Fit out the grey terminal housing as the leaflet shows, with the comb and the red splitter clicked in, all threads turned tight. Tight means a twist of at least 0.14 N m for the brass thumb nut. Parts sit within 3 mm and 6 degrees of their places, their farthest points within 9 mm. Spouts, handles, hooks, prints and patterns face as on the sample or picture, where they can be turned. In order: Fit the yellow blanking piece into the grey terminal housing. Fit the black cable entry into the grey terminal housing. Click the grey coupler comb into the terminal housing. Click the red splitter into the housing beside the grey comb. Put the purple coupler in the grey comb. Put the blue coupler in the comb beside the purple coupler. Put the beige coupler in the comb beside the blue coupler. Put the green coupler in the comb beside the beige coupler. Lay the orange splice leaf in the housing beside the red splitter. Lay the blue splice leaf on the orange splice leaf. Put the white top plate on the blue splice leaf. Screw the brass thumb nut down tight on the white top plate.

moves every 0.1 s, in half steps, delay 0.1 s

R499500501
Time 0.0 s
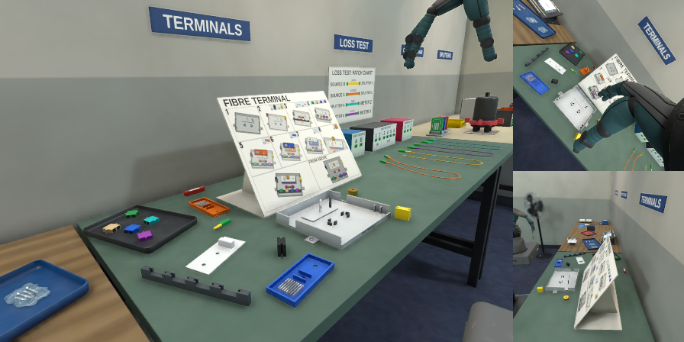C516 R569493369500600500424500565080t513490603i520589604m505590605e561450283

hold
Ri501500500
Rm501500500
Ri502500500m502500500
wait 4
R500502503
R501510507500508500500
R502522514500516500500
R505538523500528500500
R506552530500536500500
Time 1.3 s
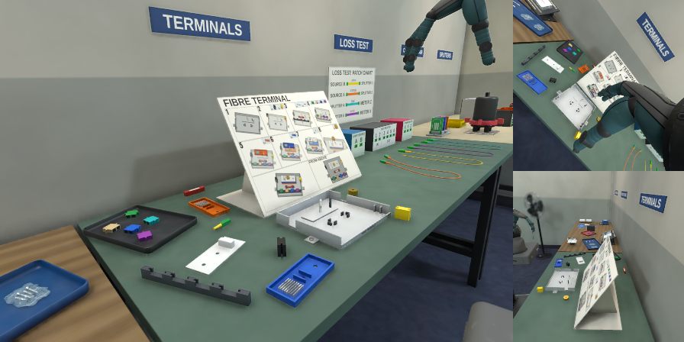C516 R569495370500600500427500568080t513490603i520589604m505590605e561450282

R506562536500544500500
R506568538500548500500
R507570540500550500500
R509570541500552500500
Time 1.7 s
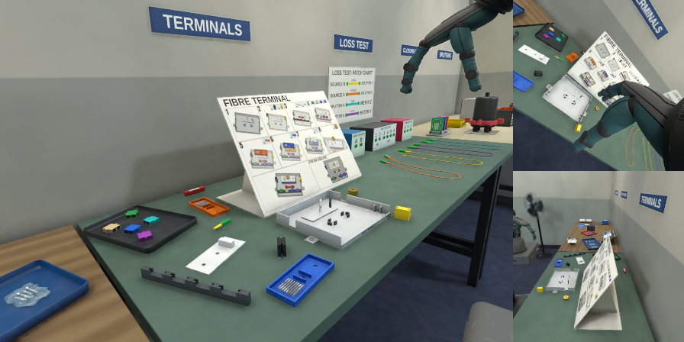C516 R570505375500600500444500583080t513490603i520589604m505590605e560450283

R507570543501552499500
R507572543501552499500
R509572541501552499500
R509572541500550500500
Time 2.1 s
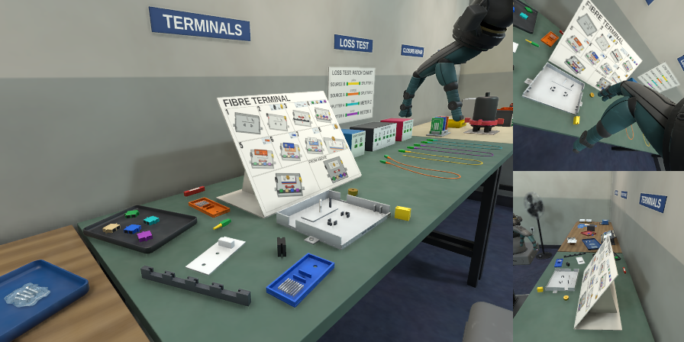C516 R572516382500600500470500595080t513490603i520589604m505590605e560450285

R509572541500550500500
R509570541500550500500
R509570541501552499500
R507572540501552499500
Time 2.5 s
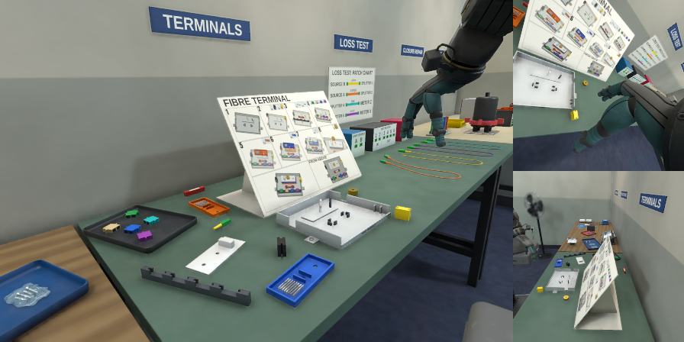C516 R573527388500600499497501600080t513490603i520589604m505590605e561451291

R506572541501552499500
R506572541501552499500
R507572543501552501500
R507572543501552501500
